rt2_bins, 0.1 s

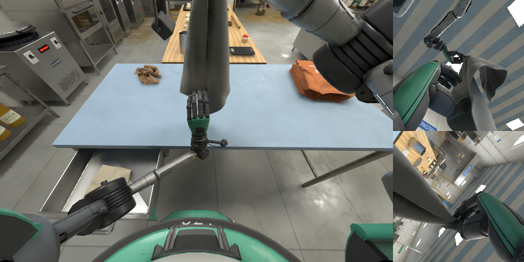R 526 -18 1364, 67 -74 3, 74 67 0, 0, tips 16 44 122, 21 58 125, 4 55 124, -13 53 122, -28 55 109. L 494 -19 1034, 85 6 52, 52 3 -86, 44, tips 15 -18 124, 21 -76 125, 4 -76 125, -13 -77 122, -27 -79 109. Base. Head 0 48. Camera 113 0 1333, 61 0 -80, 0 -100 0

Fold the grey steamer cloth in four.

0 128 128 128 128 128 128 255 128 128 128 128 128 128 128 128 128 128 128 128 128 128 128 131 129 130 128 128 128 138 128 128 128 128 128 128 128 128 128 128 128 128 128 128 128 128 128 128 128 128
